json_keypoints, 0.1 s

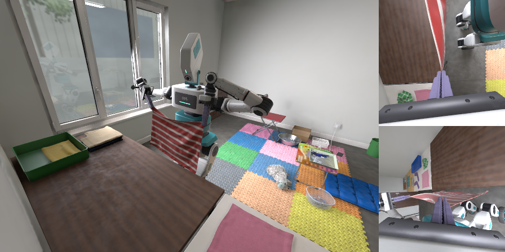R 283 -206 1108, 22 76 -61, -17 -59 -79, 2. L 273 260 1110, 16 0 -99, -99 -2 -16, 2. Base. Camera 1003 716 1478, -72 -56 -41, -63 78 3
{"right": {"points": [256.7, -296.9, 1181.8, 284.9, -199.5, 1116.8, 281.1, -212.4, 1099.4]}, "left": {"points": [254.0, 259.8, 1228.8, 262.5, 259.8, 1108.6, 284.1, 260.3, 1112.1]}, "base": [0.0, 0.0, 0.000]}

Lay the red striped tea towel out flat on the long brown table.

{"right": {"points": [258.9, -297.3, 1159.8, 288.2, -199.4, 1095.8, 283.9, -213.8, 1076.5]}, "left": {"points": [263.3, 260.8, 1208.7, 265.2, 260.6, 1088.1, 288.0, 261.0, 1090.7]}, "base": [0.2, 0.0, 0.000]}
